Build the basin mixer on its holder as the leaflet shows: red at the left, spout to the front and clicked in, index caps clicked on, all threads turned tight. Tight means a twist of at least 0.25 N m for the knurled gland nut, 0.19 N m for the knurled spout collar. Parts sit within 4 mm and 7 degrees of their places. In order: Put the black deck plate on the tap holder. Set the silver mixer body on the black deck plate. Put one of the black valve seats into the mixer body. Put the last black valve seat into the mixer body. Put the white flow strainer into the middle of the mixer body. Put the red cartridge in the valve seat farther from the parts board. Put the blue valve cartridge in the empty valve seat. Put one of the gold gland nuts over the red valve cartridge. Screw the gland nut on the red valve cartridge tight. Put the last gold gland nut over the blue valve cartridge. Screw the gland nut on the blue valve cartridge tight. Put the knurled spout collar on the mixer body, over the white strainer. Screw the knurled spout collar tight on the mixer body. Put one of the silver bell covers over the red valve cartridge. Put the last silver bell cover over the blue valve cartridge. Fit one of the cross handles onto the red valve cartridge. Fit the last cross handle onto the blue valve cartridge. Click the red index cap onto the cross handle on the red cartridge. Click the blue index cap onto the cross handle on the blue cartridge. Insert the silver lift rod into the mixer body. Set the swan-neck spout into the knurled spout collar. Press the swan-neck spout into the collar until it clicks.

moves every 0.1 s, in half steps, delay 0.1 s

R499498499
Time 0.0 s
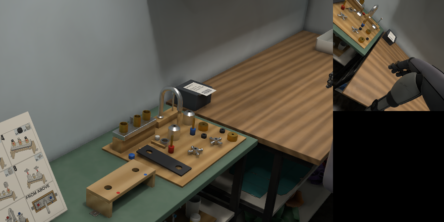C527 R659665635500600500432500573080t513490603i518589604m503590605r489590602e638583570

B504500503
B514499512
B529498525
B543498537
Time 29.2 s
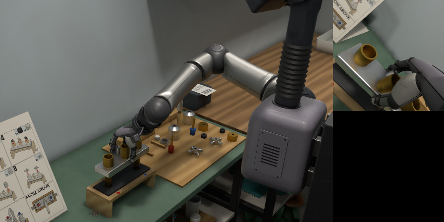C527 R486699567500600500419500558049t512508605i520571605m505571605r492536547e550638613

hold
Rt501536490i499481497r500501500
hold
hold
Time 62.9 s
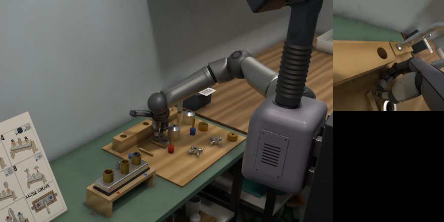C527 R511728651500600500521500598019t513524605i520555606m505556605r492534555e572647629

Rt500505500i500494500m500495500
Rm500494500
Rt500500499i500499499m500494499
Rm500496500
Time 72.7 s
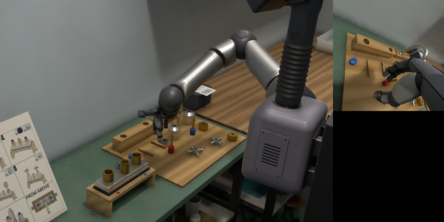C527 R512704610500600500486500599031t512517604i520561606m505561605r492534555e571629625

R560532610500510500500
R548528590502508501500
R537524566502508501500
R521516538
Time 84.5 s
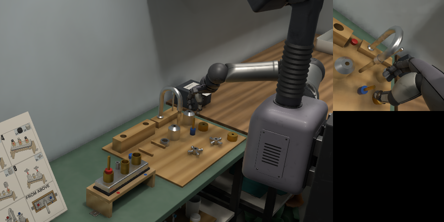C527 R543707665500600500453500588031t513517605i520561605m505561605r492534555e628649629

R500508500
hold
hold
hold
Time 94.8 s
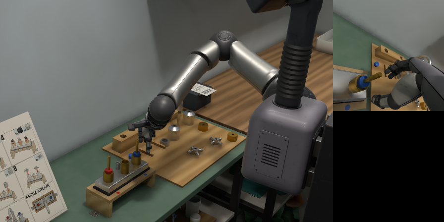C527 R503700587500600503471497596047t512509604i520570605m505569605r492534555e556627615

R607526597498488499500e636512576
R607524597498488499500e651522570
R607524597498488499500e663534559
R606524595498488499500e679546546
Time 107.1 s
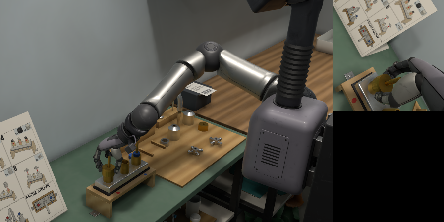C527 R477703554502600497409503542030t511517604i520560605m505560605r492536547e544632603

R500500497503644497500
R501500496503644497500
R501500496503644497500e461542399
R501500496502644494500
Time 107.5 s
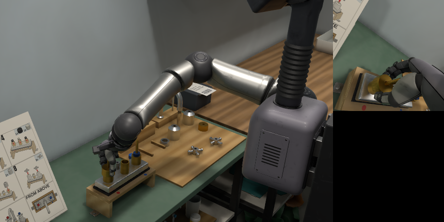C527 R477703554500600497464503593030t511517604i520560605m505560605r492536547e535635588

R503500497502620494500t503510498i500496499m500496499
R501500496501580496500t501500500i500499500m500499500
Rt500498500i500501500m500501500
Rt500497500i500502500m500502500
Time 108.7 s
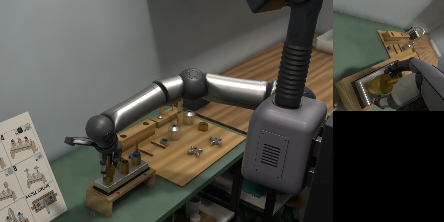C527 R477703554501600497527502596047t512509604i520569605m505569605r492534554e531643573

R501500498502500501500
R501502498505500504500r500500501e498506499
R501504498505476504500e500498513
R501502498505434504500
R501500498503392503500e519460572
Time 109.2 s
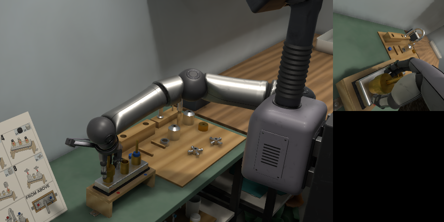C527 R477703553500600499522501598047t512510604i520569605m505569605r492534555e531643573

R503498500502366501500
R504498501501354498500e536454599
R504498498501352498500
R504498498501352498500e552468604
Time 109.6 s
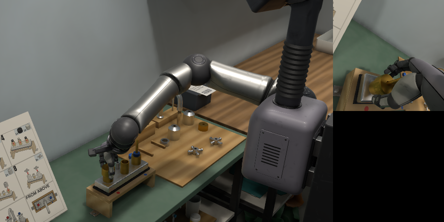C527 R476703554500600500454500589047t512510604i520569605m505569605r492534555e534636585

R505498497500352500500
R504498498500352500500t500505500i500495500m500495500e560490597
R504498498500350500500
R501498498500374500500t500505500i500495500m500495500
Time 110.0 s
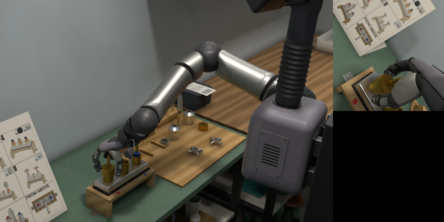C527 R477703554500600500404500529043t512511605i520567605m505567605r492534555e542632600

R500498500499418502500t500504500i500495500m500495500
R498498499499460502500t500504500i500495500m500499500
Rt500504500i500495500
Rt500501500i499500500
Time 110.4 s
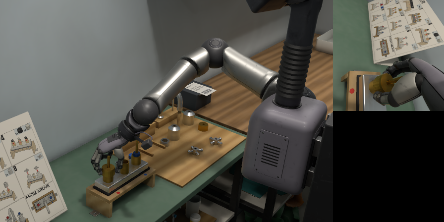C527 R477703554500600500401500484034t512516605i520562606m505563606r492534555e548631608

R501498498t501506499i499497499m500495499
R501498498500524500500t501513497i499493498m500492498r500500498e494506495
R501498498500564500500t502519495i499490498m500490497
R501498498500604500500t501517496r500500497
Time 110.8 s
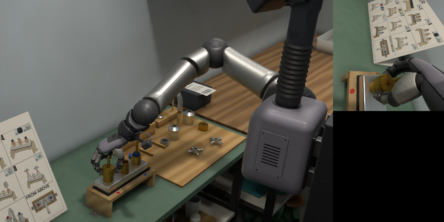C527 R477703554500600500401500488031t512518604i520561605m505562605r492534554e548631608

R500498500500630500500t501515497e448504427
R500498500500640503500t501512497m500492498r500500498
R501498498500644503500t501512498i499492499r500500498e445520409
R501498498502644501500i499493499m500493499r500500498
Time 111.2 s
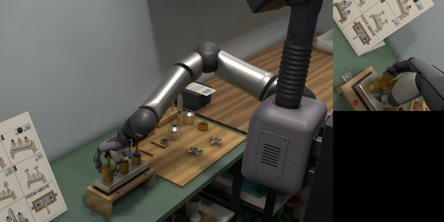C527 R477704554501600499414501552031t512518604i520561605m506562605r492534552e542632600

R503498500502644501500t502515497i499493499m499493498r500500498e451536399
R504498498503644500500t502517496i499492498m499492498r500500498
R504498498502644501500t502519495i499491498m499491497r500500498e464552401
R504498498502620501500t501510498i500496499m500496499r500500499
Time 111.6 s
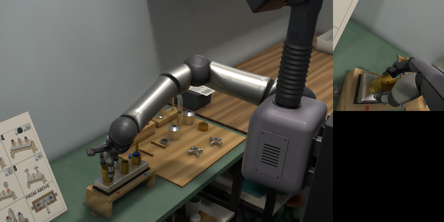C527 R476704554500600500475500597030t512517604i520560605m505561605r492534549e534636585

R504498498500578500500t500499500i499500500m501500500r500500501
Rt500498500i500501500m501501500
R504498498500514500500t500497500i500503500m500502500
Rt500496500i500504500m500504500
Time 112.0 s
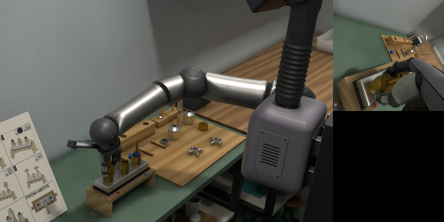C527 R477704554500600500518500598034t512515604i520562606m506563605r492534550e531642575

Rt500493500i500508500m500507500r500500502
Rt500495500m500505500r500500503
Ri500504500r500500504
Rt501499500r500500503
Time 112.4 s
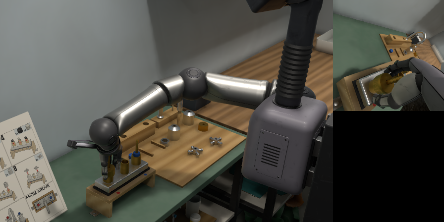C527 R477703553500600500520500598046t512510604i520569606m506569605r492534552e531642574

Rr500500502
Rr500500502
hold
R501498498500476500500
R501498498500436500500e510474542
R500498500500396500500e519464569
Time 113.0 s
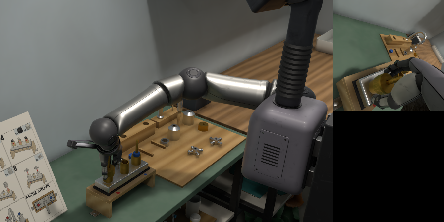C527 R477703553500600500518500598047t513509604i520570606m506569605r492534556e531642575

R503498500500370500500
R503498500500360500500e537456594
R504498498502358501500
R504498498500358500500e551474600
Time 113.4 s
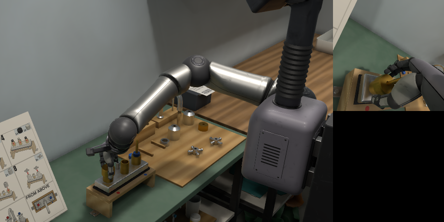C527 R476703554500600500458500591047t513509604i520570606m506569605r492534556e535636586

R504498498501356498500
R504498498501356498500t500505500i500495500m500495500
R504498498500356500500e557496582
R501498498500380503500t500505500i500495500m500495500
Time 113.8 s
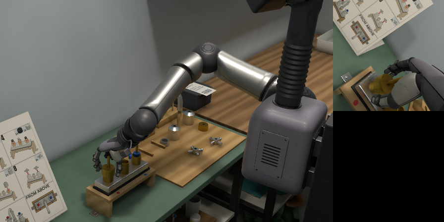C527 R477704554501600500407501536046t513510604i520569606m506568606r492534556e543632601

R500496500499422504500t500504500i500495500m500494500
Rt500504500i500494500m500499500
R498498499499486502500t500504500i500494500
Rt500504500i500499500
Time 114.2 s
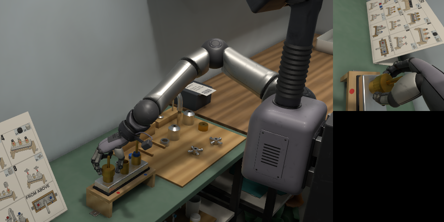C527 R477703554499600500401499485035t513515605i520563606m506563606r492534556e548632609

Ri499497499m500497499
Rt501510498i499494498m500493498r500500498
Rt501517496i499490498m499490497
R501500498501524498500t502518495i499489498m499490497r500500497
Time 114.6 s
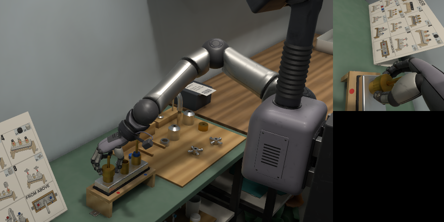C527 R477703554499600500402499483032t513517605i520561605m506562605r492534555e549632609

R501498498501564498500t501512498i499493499m500494499e479502475
R501498498500604500500r500500498
R501498498500630500500r500500498
R501498498500640503500t501513497i498492498m500493498r500500498e444508414
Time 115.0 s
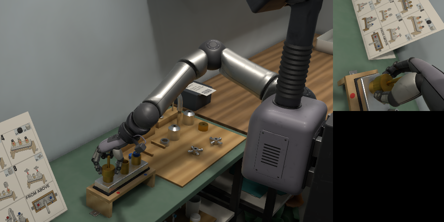C527 R477703554500600500401500516031t512518605i521561605m506562605r492534552e546632606

R501498498502644501500t502516496i498491498m499492498r500500498
R501498498502644501500t502518495i498490497m499491497r500500498e445528399
R501498498502644501500t502515496i499492498m500493498r500500498
R504498498502644501500t502517496i499491498m500492498r500501498e460544403
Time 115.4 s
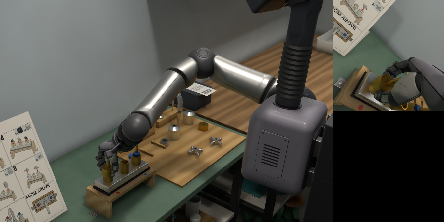C527 R477703554500600500440500580030t512517604i520560605m505561605r492534550e538634592

R504498498502644501500t502518495
R504498498500620500500t501509498i499496499m500496499
R504498498500578500500t500499500i499500500m499500500r500499501
R504498498500538500500t500498500i500501500m500501500
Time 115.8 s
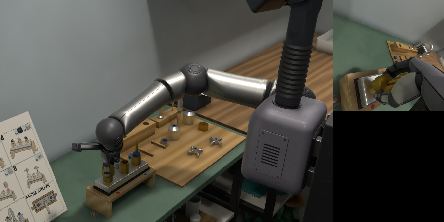C527 R477704554500600500509500600031t512517604i520561605m505562605r492535548e532640577

Rt500497500i500502500m500502500
Rt500497500i500503500m500504500
Rt500494500i500506500m500506500r500500502
Ri500506500r500500504
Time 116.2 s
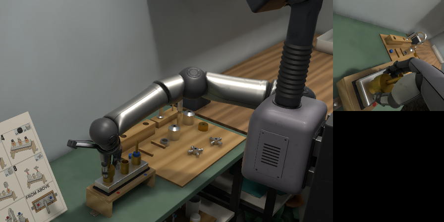C527 R477703554500600500519500598038t512514604i520564605m505565605r492534549e531642574

Rr500500504
Rr500500504
hold
R501498498
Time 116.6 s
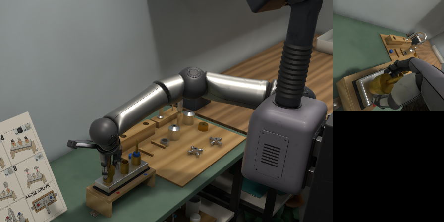C527 R477703554500600500519500598047t512509604i520569605m505569605r492533554e531642574

Rr500500501
R501498498500478500500e502496514
R500498500500436500500
R500498500500396500500e519464569
R503498500502370501500
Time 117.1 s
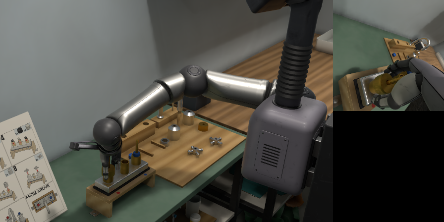C527 R477703553500600500502500600047t512509604i520569605m505569605r492533555e531641576

R504498498500360500500e536462596
R504498498500358500500
R504498498500358500500
R504498498500358500500e556480596
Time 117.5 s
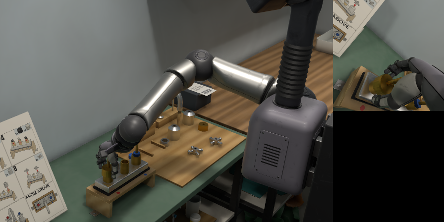C527 R477703554500600500434500575047t512509604i520569605m505569605r492533555e536635590

R504498498500356500500t500505500i500495500m501495500
R503498497500356500500e558500585
R500498500500380503500t500505500i500495500m500495500
R500498500500422503500t500504500i500495500m500495500
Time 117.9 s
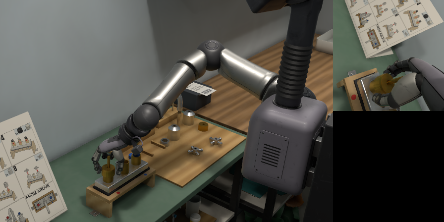C527 R477704553501600500400501508039t512513604i520565605m506565605r492533555e545632604

Rt500504500i500495500m499500500
R500498497500486500500t500504500i500495500m500501500
Rt500504500i499500500
R501498498t501505499i499497499m500495499
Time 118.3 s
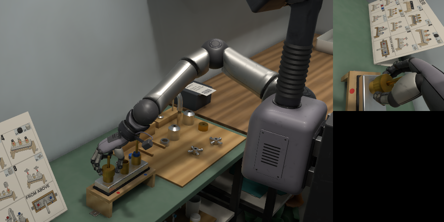C527 R477703554500600500401500483034t512516604i520562606m505564605r492533555e548632609

R501498498500524500500t501512498i499493499m500492498r500500498
R500498500500564500500t502518496i499490498m500489497
R500498497500604500500i499490498m500491497r500500497e462502451
R500498500500630500500t502518496i499489498m500490498
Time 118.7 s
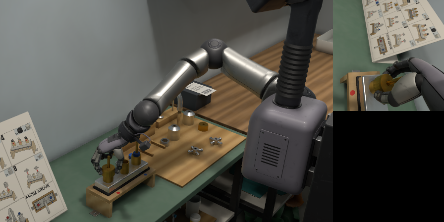C527 R477703554500600500400500499031t513518604i520561605m505562605r492533554e548632608

R500498500500640503500r500500498
R500498500500644503500r500500498e444518406
R501498498502644501500m499490497r500500498
R501498498502644501500e453542403
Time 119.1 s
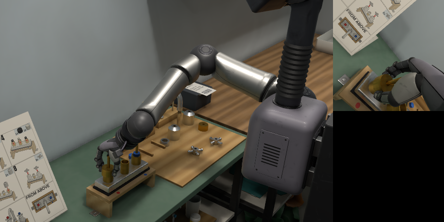C527 R477703554500600499426500567030t512517605i521560605m506561605r492533551e540633596

R503498500502644501500t502519495i498491498m499491497r500500498
R504498498502644501500
R504498498503620500500t501510498i499496499m500495499r500500499
R505498497501578498500t501500500i501500500m501500500r500500501
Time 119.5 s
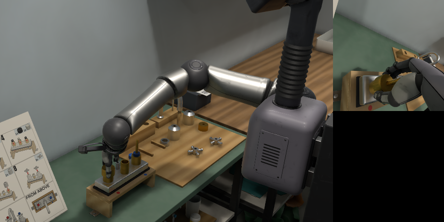C527 R476703554499600500495500600030t512517605i520560605m505561605r492533549e533639581

R504498498500538500500t500498500i501501500m500501500
R504498498t500497500i500502500m500502500
Rt500496500i500503500m500503500
Rt500493500i499508500m500507500r500500502
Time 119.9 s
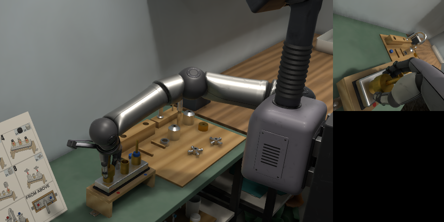C527 R477703554500600500519500598035t512515605i521563606m505563606r492533550e531642574

Rt500495500r500500503
Ri499505500m500504500r500500504
Ri500501500r500500503
Rr500500502
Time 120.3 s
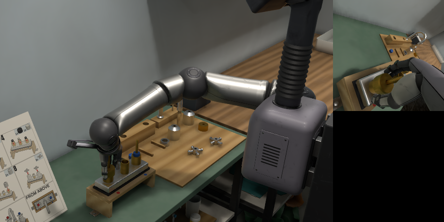C527 R477703553500600500519500598047t512509605i520570606m505569606r492533553e531642574

hold
Rr500500501
R501498498500478500500e503498518
R500498500500436500500
R500498500500396500500e519464569
R503498500502370501500
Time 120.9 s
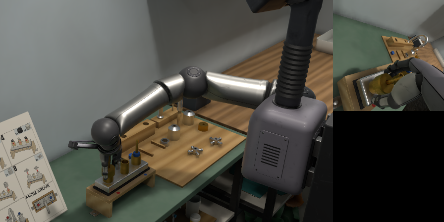C527 R477703553500600500509500600047t512509605i520569606m506569606r492533555e531641576

R504498498500360500500e537456594
R504498498501358498500
R504498498501358498500e551474600
R504498498500358500500
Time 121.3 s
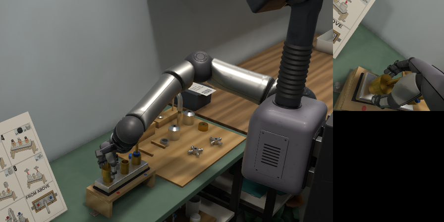C527 R477703554500600500442500581047t512509605i520569606m506569606r492533555e536634590

R504498498500356500500t500505500i500495500m500494500
R503498497500356500500e559498586
R501498498500380503500i500495500
R500498500499422502500t500504500i500494500m500494500
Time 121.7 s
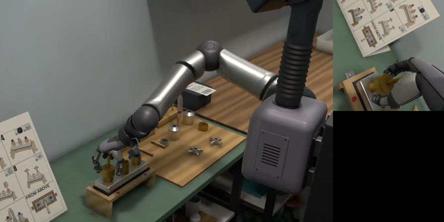C527 R477704553501600501402501517041t512512605i520566606m506565606r492533555e545632604

R498498499499460502500t500504500i500494500m500499500
Rt500504500i499496500
R501498498500496500500t500504500i499500499m500500499
R501498498i499496499m500496499
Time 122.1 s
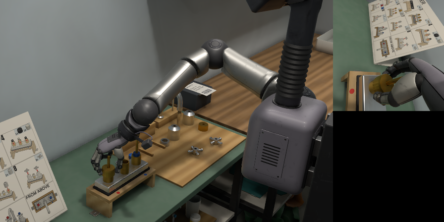C527 R477703554500600500401500483034t512516605i520561606m505563606r492533555e548632609

R501498498500524500500t501510498i499492498m500492498r500501498
R501498498500566500500t502517496i499488498m500489497r500500497
R501498498500604500500t502518495i499488498e464502453
R501498498502630501500m499490497r500500498
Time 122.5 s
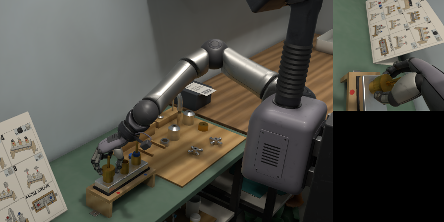C527 R477703554500600500400500493031t512517605i520561605m506562605r492534554e547632608

R501498498500640503500r500500498
R501498498500644503500r500500498e443518405
R501498498502646501500r500500498
R503498500502644501500e453538403
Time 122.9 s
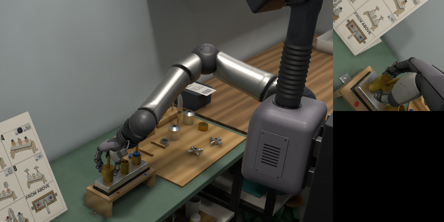C527 R477704554500600499420500560030t512517604i521560606m505561605r492534551e540633596

R504498498502644501500r500500498
R504498498502644501500
R505496497500620500500t501510498i499495499m500496499r500500499e476546422
R504496495500578500500t500499500i500499500m500499500r500500501
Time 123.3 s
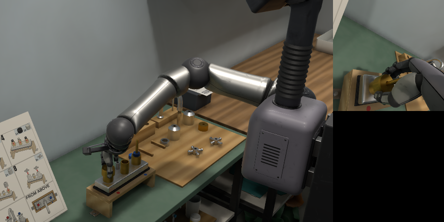C527 R477704554499600500485500599030t512517604i521559606m505561605r492534549e533639581

R503498497500538500500t500498500i500501500m500501500
R503498497t500497500i500502500m500502500
Rt500497500i500504500m500504500
Rt501493500i499509499m500507499r500500502
